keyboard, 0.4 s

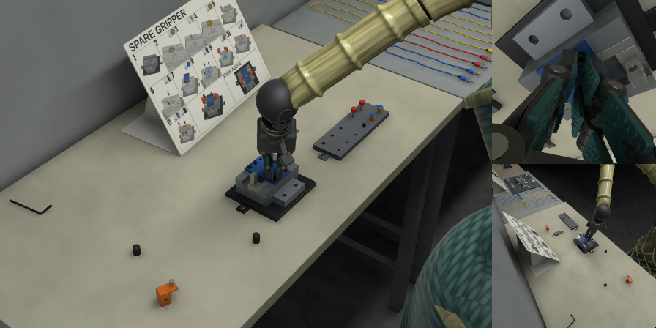R 68 1079 1328, 1 96 29, -100 0 2, 8. Base. Camera 1164, 0 63 78, 100 0 0

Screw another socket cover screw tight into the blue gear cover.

> d10 s7 e48 x8
